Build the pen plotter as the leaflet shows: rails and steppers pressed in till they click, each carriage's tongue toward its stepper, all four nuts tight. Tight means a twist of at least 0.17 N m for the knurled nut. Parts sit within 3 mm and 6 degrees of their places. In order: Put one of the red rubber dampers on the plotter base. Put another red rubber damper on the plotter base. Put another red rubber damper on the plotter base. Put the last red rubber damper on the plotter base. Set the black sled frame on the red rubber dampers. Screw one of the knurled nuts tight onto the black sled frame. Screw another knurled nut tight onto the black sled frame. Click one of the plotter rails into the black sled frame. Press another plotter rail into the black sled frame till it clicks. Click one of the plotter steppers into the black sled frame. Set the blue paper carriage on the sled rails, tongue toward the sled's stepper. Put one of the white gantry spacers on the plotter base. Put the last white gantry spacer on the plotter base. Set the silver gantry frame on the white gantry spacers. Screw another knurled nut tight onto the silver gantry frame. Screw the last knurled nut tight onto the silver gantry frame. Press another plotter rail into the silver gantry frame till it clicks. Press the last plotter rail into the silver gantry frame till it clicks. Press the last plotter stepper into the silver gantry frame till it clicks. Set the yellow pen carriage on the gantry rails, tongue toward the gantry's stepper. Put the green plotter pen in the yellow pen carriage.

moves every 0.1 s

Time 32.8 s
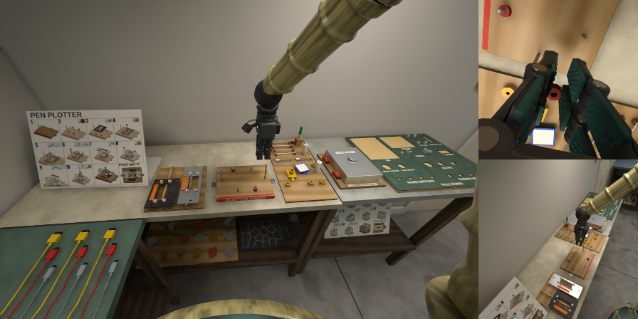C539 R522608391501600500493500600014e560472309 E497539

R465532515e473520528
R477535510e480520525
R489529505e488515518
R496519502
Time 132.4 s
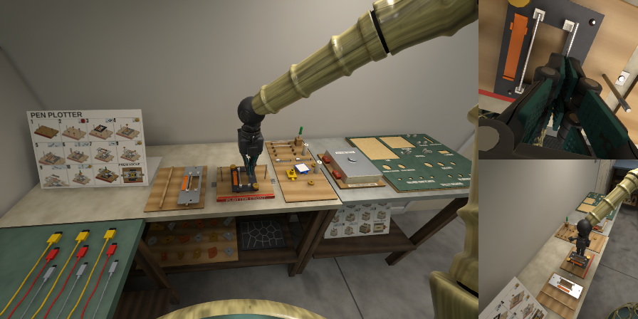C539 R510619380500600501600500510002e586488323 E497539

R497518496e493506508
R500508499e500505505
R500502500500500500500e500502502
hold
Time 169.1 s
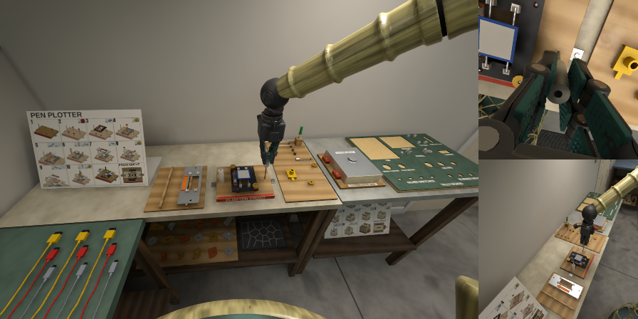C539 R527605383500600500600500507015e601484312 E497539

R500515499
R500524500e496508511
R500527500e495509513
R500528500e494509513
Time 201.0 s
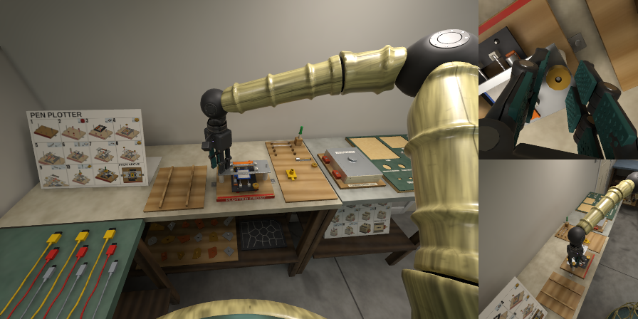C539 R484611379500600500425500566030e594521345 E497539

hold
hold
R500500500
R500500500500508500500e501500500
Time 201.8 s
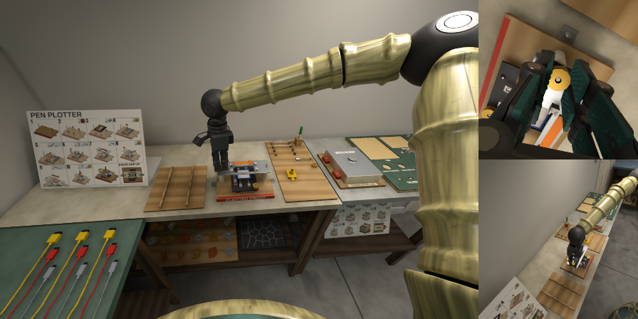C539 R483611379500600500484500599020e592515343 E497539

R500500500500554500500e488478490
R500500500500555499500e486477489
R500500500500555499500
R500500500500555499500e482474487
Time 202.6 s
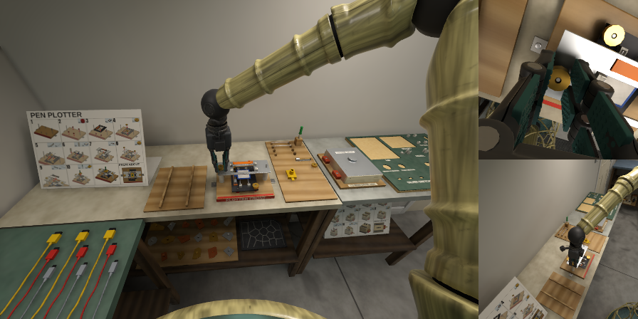C539 R484611379499600500600501509020e577494332 E497539

R500500499500554499500
R500500499500554499500e468475480
R500500499500554499500
R500500499500554499500e464478478
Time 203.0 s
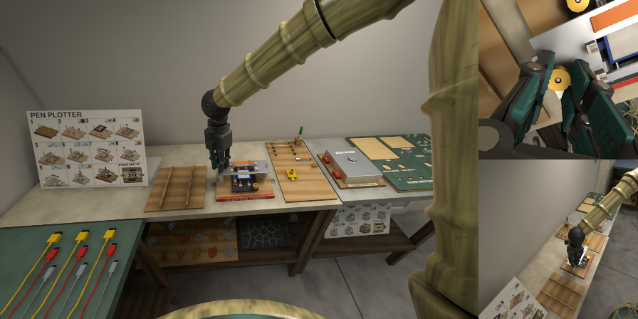C539 R484611380499600500574501433020e564483323 E497539

R500500499500555499500
R500500500500554499500e460482478
R500500500500554499500
R500500500500553499500e457486477
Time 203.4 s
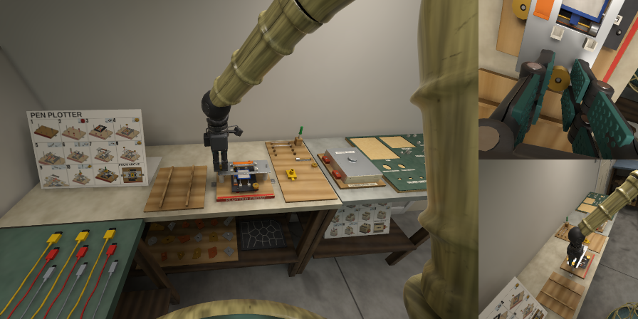C539 R484611380499600500502500400020e548476314 E497539

R500500499500554499500
R500500500500550499500e458492478
R500500500500539499500
R500500500500526499500
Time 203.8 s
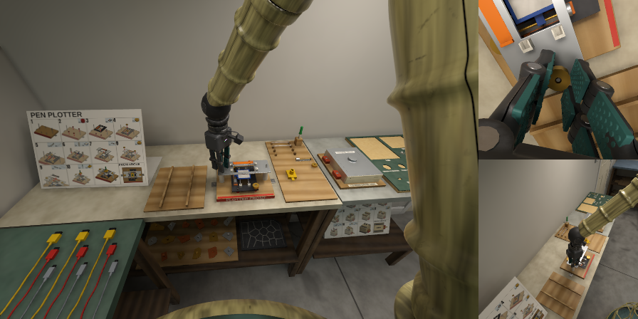C539 R484611380499600501440500420020e532472305 E497539

R500500500500513499500
hold
hold
R500500500500499499514
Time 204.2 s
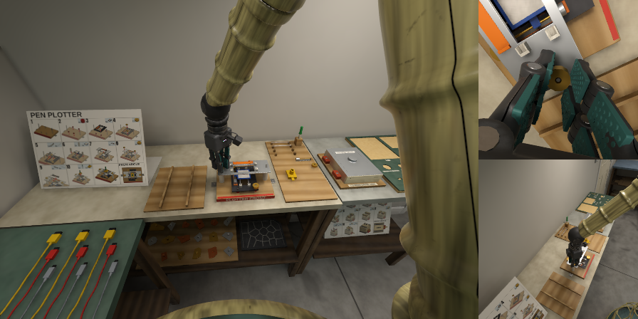C539 R484611380500600500435500424021e529472304 E497539

R500500500500499499510
R500500500500500500500
hold
R500500499500499500500
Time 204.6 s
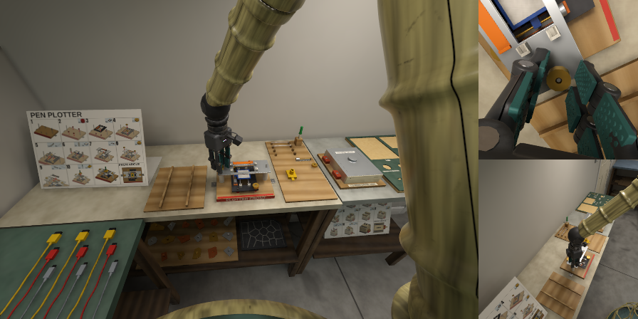C539 R484611380500600500435500424030e528472304 E497539

R499500499500481500500e517502509
R499500500500460500500
R501500501500448500500e542507522
R501500500500446500500
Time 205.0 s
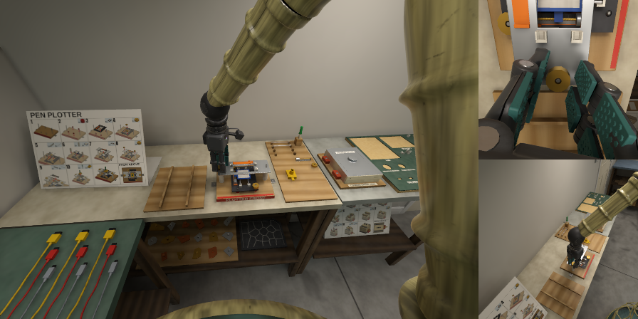C539 R484611380500600501490501401030e540473310 E497539

R499499500500446500500e543513524
R499500499500446500500
R500500500500446500500e540518523
R500500500500446500500
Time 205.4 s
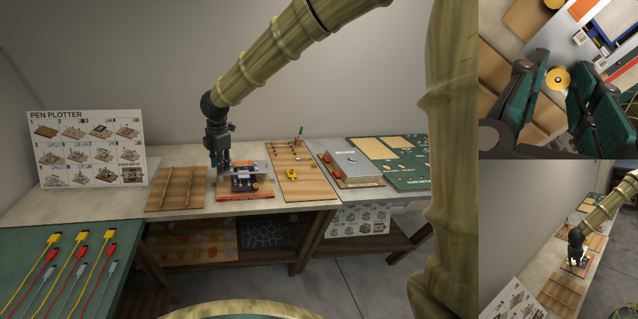C539 R484611379500600501566500424030e557480320 E497539

R500500500499446500500e537523523
R500500500499446500500
R500501500500446500500e532525521
R499500500500446500500
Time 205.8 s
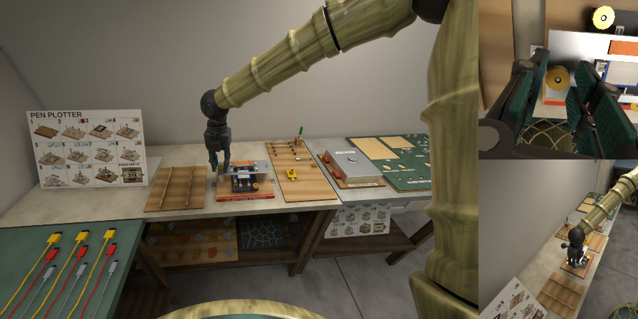C539 R484611379500600501600500496030e572490329 E497539

R499500500500446500500e527527519
R500500500500446500500
R500501500500446500500e523527516
R500500499500445500500
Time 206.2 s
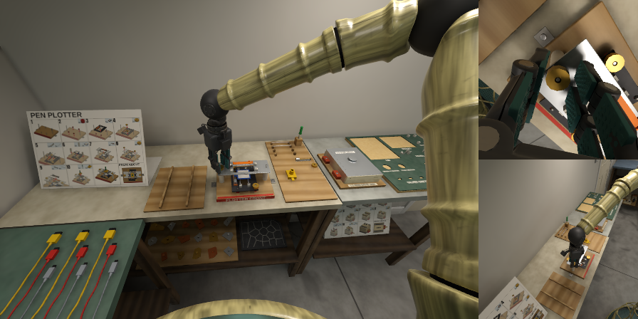C539 R483611379500600501571500570030e583501336 E497539

R500501499499446500500e518527514
R499500500499446500500
R500500500500446500500e514525512
R500500500500446500500
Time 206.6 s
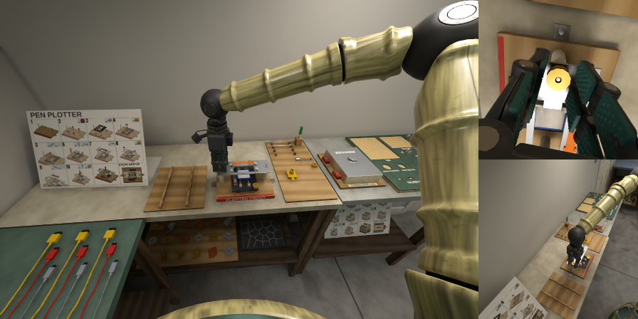C539 R484611379500600500498500600030e590512342 E497539

R500501500500446500500e512523510
R499500500500446500500
R499500500500455500500e508519508
R500500499500466500500
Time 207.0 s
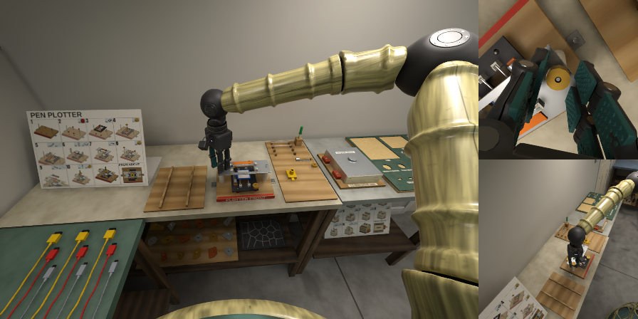C539 R483611379500600500432500573030e594521345 E497539

R500501499500481500500
R500500500500493500500
hold
hold
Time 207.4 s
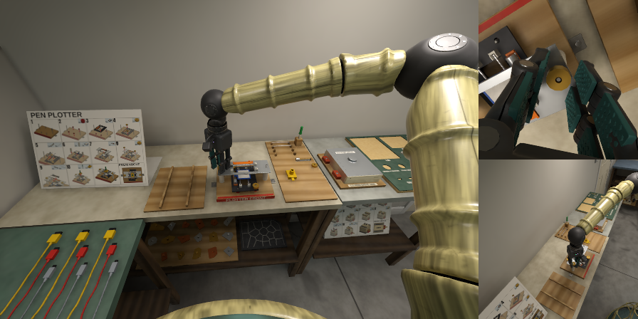C539 R484611379500600500424500565030e595523346 E497539

R499500499500501500470
hold
hold
hold
R500500500500501500500
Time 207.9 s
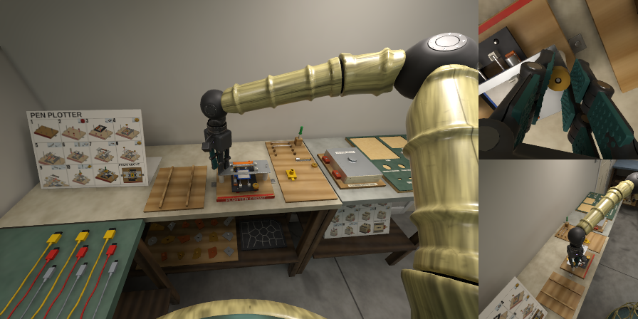C539 R483612379500600500424500565020e595523346 E497539

R500500500500518500500e499496498
R500500500500540500500
R500500500500551500500e492481492
R500500500500553500500
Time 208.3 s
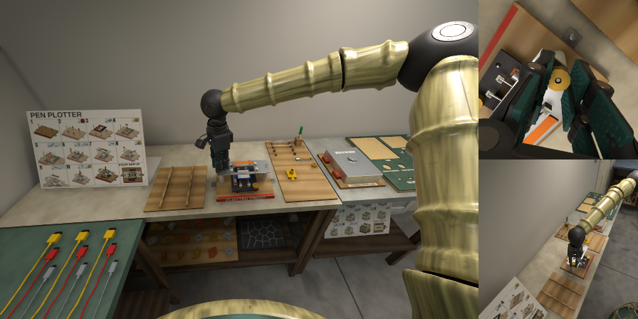C539 R483611379500600500464500593020e593518344 E497539

R500500500500553500500e489478491
R500500500500554499500
R500500499500553499500e486477489
R500500499500553499500
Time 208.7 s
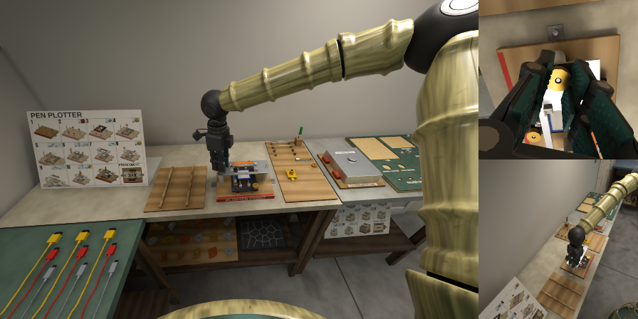C539 R484612379500600500542500591020e588508340 E497539

R500500499500553500500e483476487
R500500499500553500500
R500500499500553499500e479475486
R500500499500554499500
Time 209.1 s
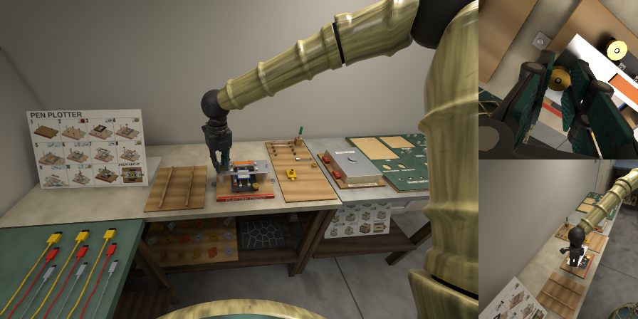C539 R484612380499600500595501532020e580497334 E497539

R500500499500553499500e474475483
R500500499500553499500
R500499499499553499500
R500499499500553499500e467476480
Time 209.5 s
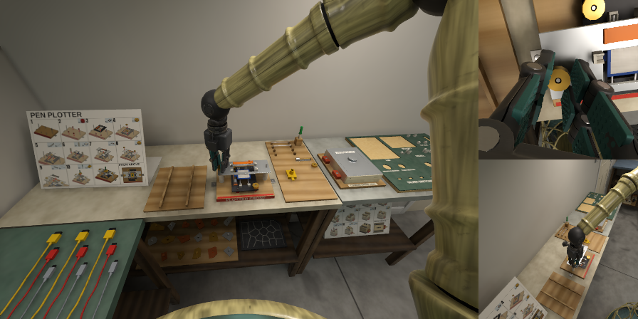C539 R484611379499600500589501455020e568486326 E497539

R500499499500554499500
R500500499500554499500e463479478
R500500499500553499500
R500500499500552499500e460483477
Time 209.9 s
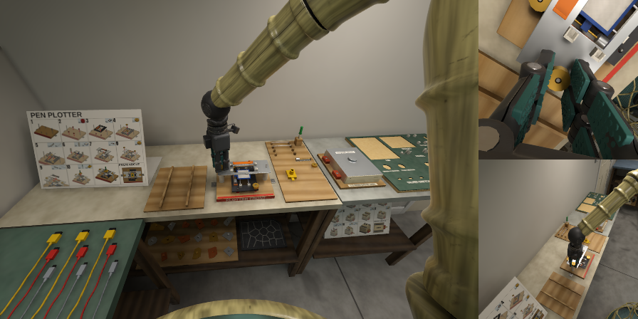C539 R484612380499600500539501408020e553478317 E497539

R500499499500536499500
hold
R500499500500504500500
hold
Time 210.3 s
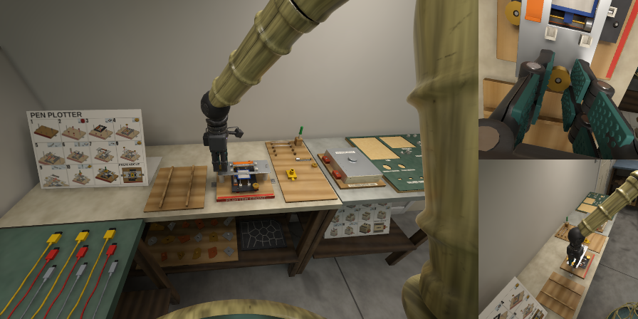C539 R484612380500600500498500400021e546475313 E497539

hold
R500499499500509500500
R500499499500520500500
R500499499500518499500
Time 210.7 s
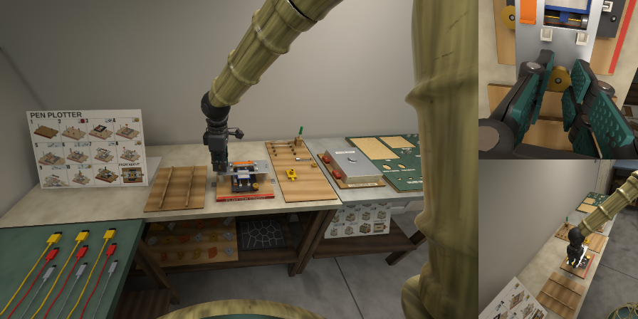C539 R484612379499600500485500401021e543474311 E497539

R500499499500508499500
hold
hold
R500499500500502500514
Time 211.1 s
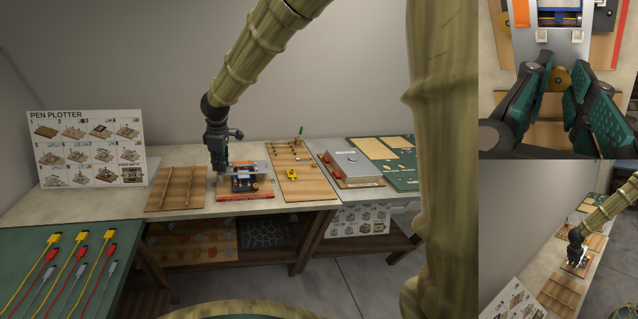C539 R484612379500600501479501402022e541474310 E497539

R500499500500501500508
hold
hold
hold
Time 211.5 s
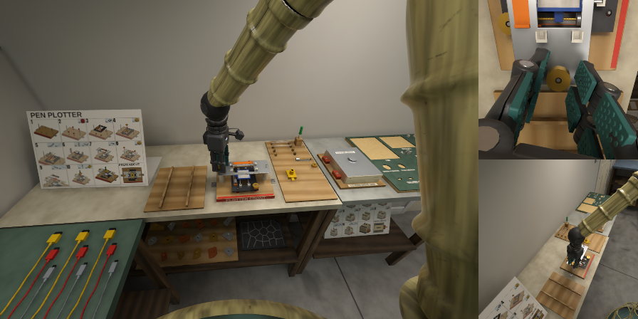C539 R484611380500600501478501402030e541473310 E497539

hold
R500492499e506498498
R501484500500498500500
R506483501500488500500
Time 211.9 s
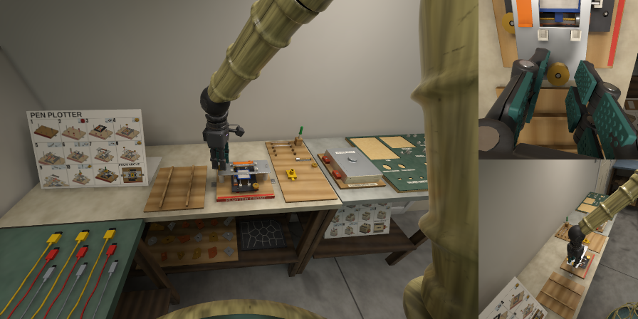C539 R484607380500600501482501402030e543473309 E497539

R514487503500475500500
R530493508499464500500e553507513
R547497512499457500500e570513517
R560502514500456500500e577518515
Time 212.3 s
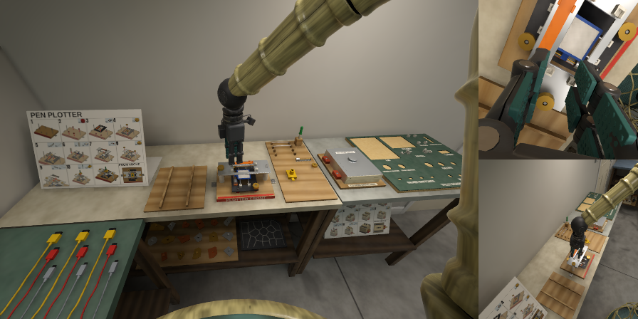C539 R500604383500600500537500407030e564475313 E497539

R563505515500457500500e576522511
R557506514500457500500e570526509
R551507512500457499500e563527507
R545507511500455499500e557529505
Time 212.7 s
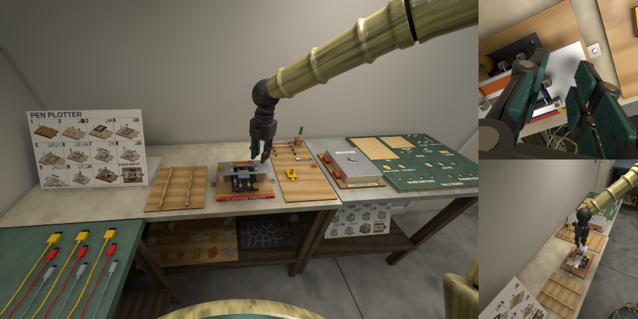C539 R524607389500600500586501448030e595486317 E497539

R541506510500452499500e554531503
R540506509500451500500e551532501
R540506510500451500500e548532499
R540506510500452499500e544532498
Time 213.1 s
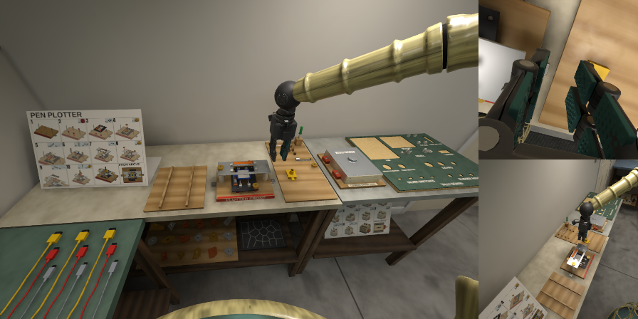C539 R542610393499600500598501519030e618500317 E497539

R539506510500453499500e540530495
R545507511500456500500e540530491
R552508512500459500500e540531488
R557509513500459499500e539531486
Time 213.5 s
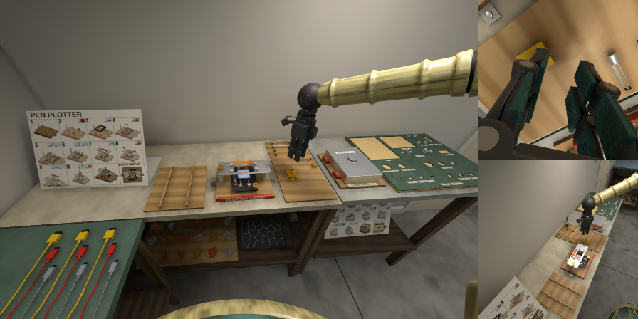C539 R563613398499600500566500575030e636514314 E497539

R555510513500460499500e534530487
R548511512500460500500
R540511510501462500500
R528511506501466499500
